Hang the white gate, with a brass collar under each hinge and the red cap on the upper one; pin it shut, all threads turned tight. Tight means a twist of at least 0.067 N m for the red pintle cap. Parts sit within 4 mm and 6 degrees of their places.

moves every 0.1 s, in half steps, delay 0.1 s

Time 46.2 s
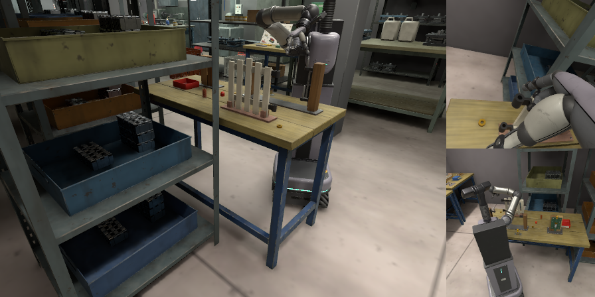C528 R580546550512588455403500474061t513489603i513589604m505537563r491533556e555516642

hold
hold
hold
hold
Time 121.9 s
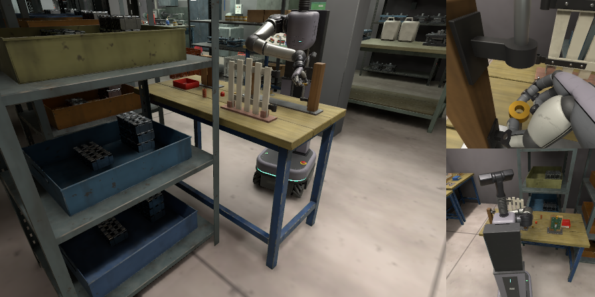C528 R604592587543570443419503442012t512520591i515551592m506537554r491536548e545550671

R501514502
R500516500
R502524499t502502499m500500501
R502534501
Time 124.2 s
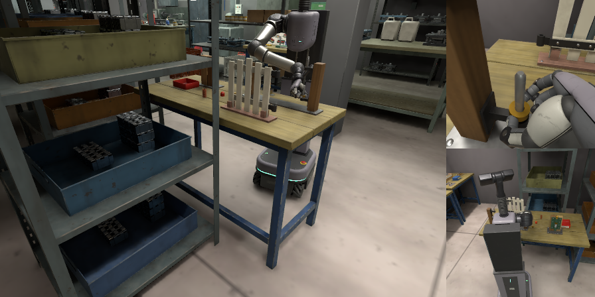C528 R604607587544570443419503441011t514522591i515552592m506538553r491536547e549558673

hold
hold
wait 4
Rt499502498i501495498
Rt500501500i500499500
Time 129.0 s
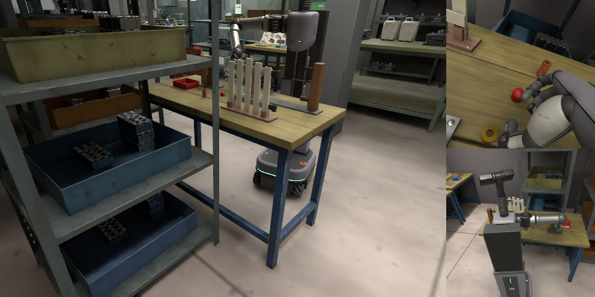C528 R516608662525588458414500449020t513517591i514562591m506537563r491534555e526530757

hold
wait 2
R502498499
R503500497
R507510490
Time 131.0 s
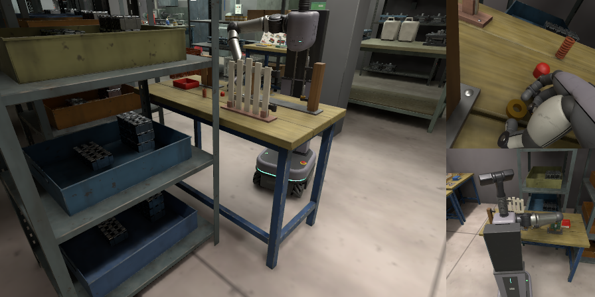C528 R521623659524588459414500449020t514517590i514562591m506537563r491534555e521536744

hold
Rt500503500i500496500
Ri500496500
Rt500502500i500496500
Rt499500500i500500501
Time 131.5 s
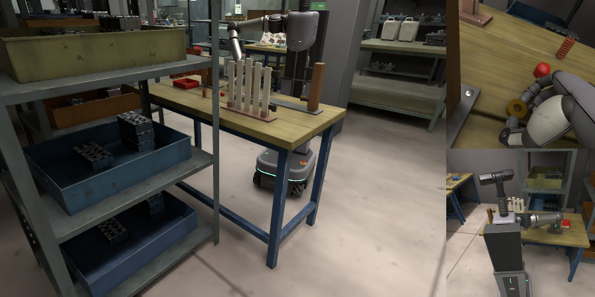C528 R521623658524588459414500449013t515521590i514556591m506537563r491534555e521536744

Rt499502499i500498499m500500499r500500499
Rt500505499i501495498m500500497r500500497
Rt500507498i501493497
Rm500500497
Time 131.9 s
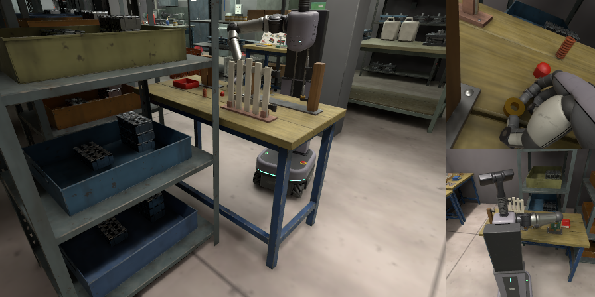C528 R521623658524588459414500449011t515522590i515554591m506537560r491534553e521536744

Rt500508498i501492497m500500497r500500498
R501500498r500500498
Rm500500497r500500498
Rt501504499i501496499r500500498
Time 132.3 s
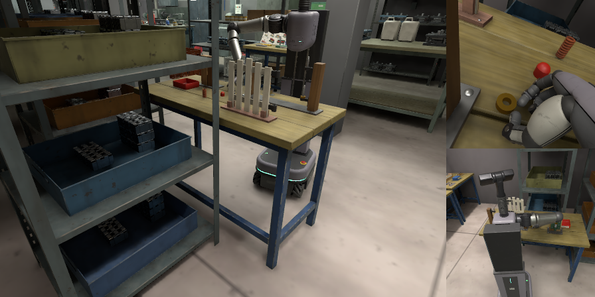C528 R521623658524588459414500449002t515528588i516548589m506537558r491534551e521536744

Rt501503499i501497500m500500497r500500498
Rt500499503i500499504m500500506r500500505
R502498499t499500502
Rt499502502i499498502
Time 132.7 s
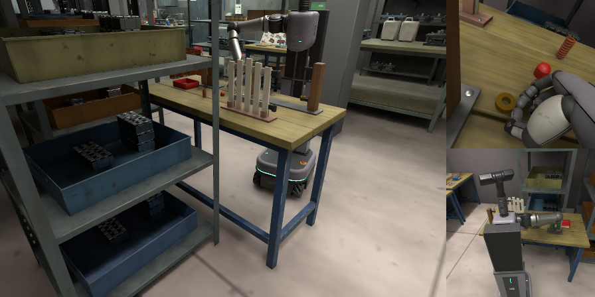C528 R521623658524588459414500449000t515530590i516545591m506536560r491533554e521536744

Rt500504501i500497500
Rt500494501i499509500
R502496499500496500500t499483500i498518500
R501494498500494500500t499481500
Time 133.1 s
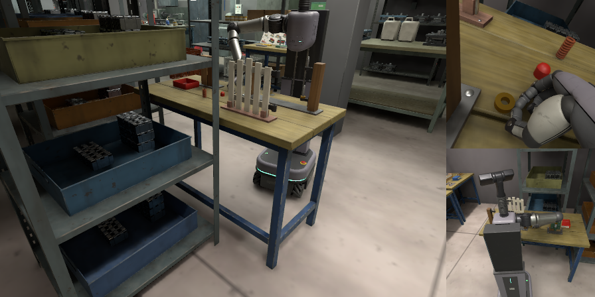C528 R521623658524588459414500449004t515527590i515551592m506537562r491534555e521536744

R501494498500494500500t498481500
R503494495500494500500t499494500
R504496493500494500500t500501500
R506498490500490500500t501505500
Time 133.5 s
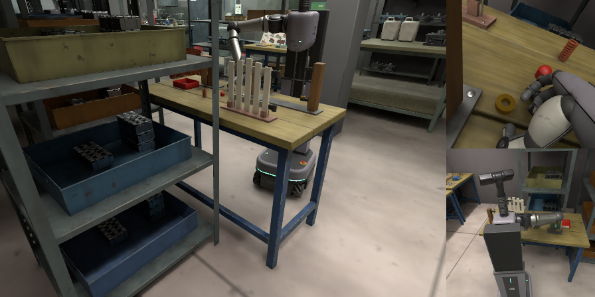C528 R521622658526588460416500445024t513513591i514562592m506537562r491534555e521535744

R510498485500486500500
R512500482500484500500t500502500
R512502482500486500500
R510504485
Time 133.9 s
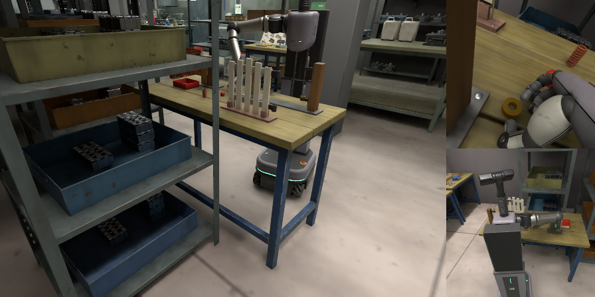C528 R523623656529588462420500439021t514516591i514562592m506537562r491534555e520535743

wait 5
R501500498
hold
hold
R503502497t500504500i500495500
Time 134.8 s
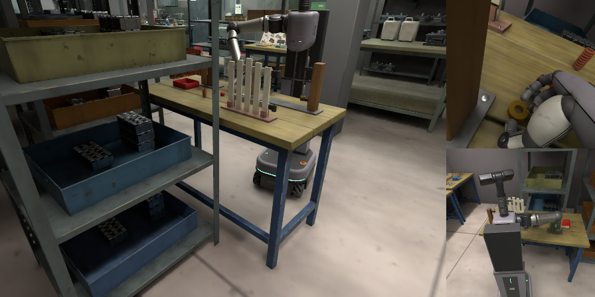C528 R523623654530588463422500437020t514517590i514562591m506537562r491534555e520536741

hold
hold
Rt500503500i500495500
Ri500495500
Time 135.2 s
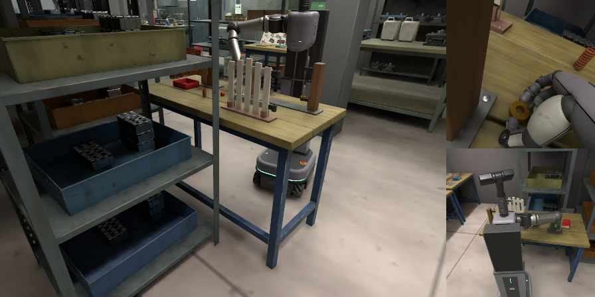C528 R524623654530588463422500437015t514520590i514557591m506537562r491534555e520536741

Rt500503500
Rt499500500i500499500
Rt500502499i500498499m500500499r500500499
Rt500504499i501496498m500500497r500500497
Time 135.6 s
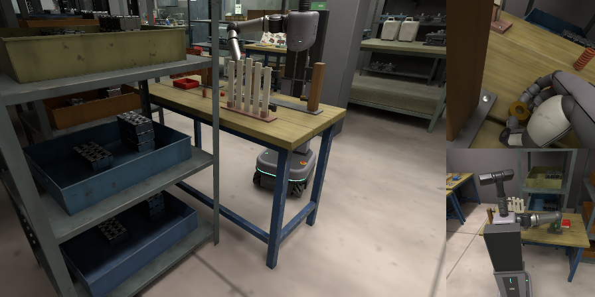C528 R524623654530588463422500437012t514521590i515554592m506537562r491534555e520536741

hold
Rt500504499i501495498m500500497
Rt500504499m500500497r500500498
Ri501494498r500500498
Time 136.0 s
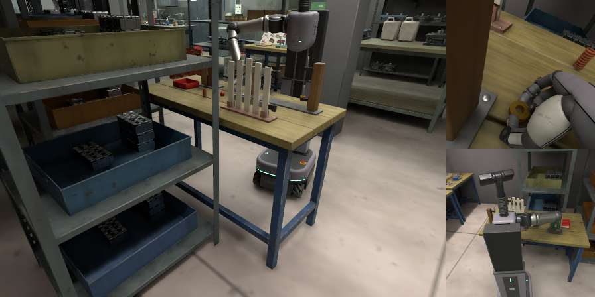C528 R524623654530588463422500437011t515522590i515554591m506537559r491534553e520536741

Rm500500497r500500498
hold
Rm500500497r500501498
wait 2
R502496499m500501498r500501498
R502490499
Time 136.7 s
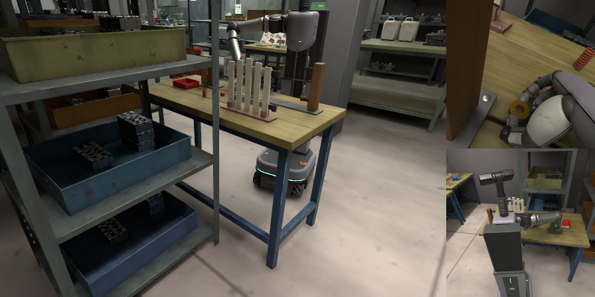C528 R524623654530588463422500437011t515523591i515554592m506537554r491535549e520536741

R500480500t499503498i500495498
R499474502t499501499i500496499m500500501
R501478502i500497499m500499502r500500501
Rm500499503r500500502
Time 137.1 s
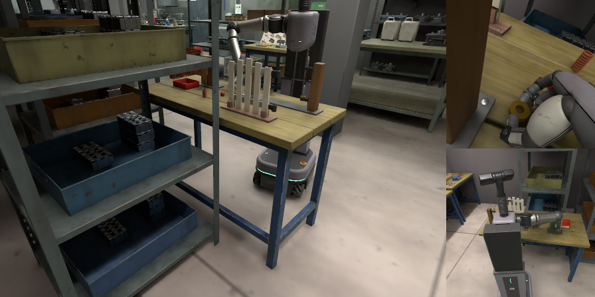C528 R523620654530588463422500438011t515523591i514554592m506538553r491535548e520534743

Ri501496498m500499503
hold
hold
R499472502r500499501
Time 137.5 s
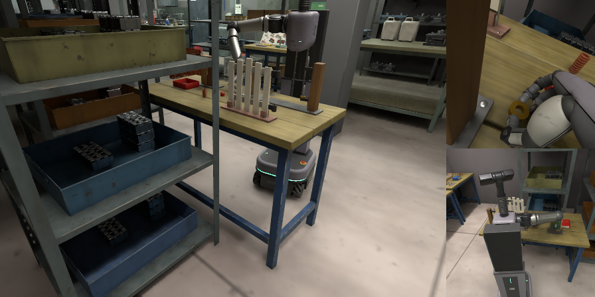C528 R523619654530588463422500438011t514522591i515554592m506537556r491535549e520534743

R493442504
R483408505
R478388502501498502500
R475374499
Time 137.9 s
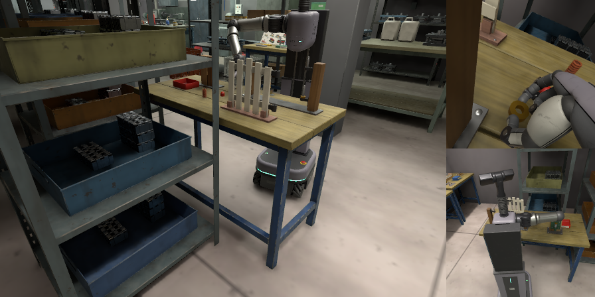C528 R522612655529588463422500438011t514522591i515554592m506537557r491535550e522532748

R475370499500496500500
R475368499
R477370498499494498500
R482368495
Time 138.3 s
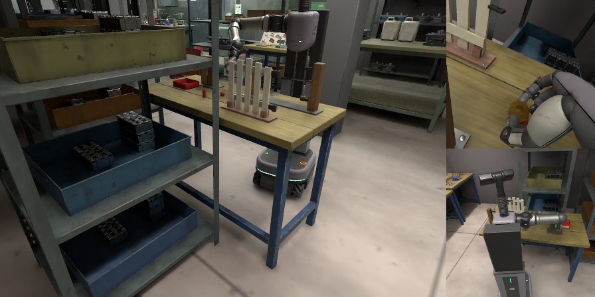C528 R517590655529588463422499437011t514522591i515554592m506537557r491534550e526529758

R490370486
R507376473500496500500t500502499i501495498
R527386457502496499500m500501499r500501499
R553406439502496499500t499501499i500496498
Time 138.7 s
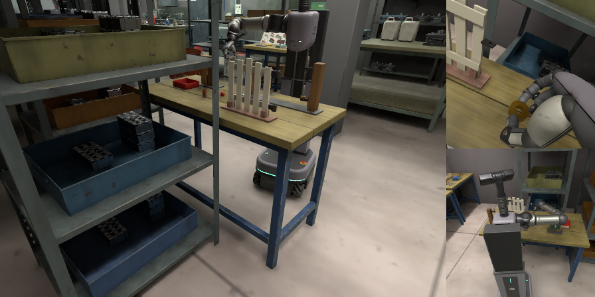C528 R514568653530588464424500435011t514522591i515554592m506537557r491534550e527529759

R575428427500496500500i500496499
R591456418500496500500m500500501r500500501
R599476416500496500500t500501499e467470405
R603490415i501496498e472472394
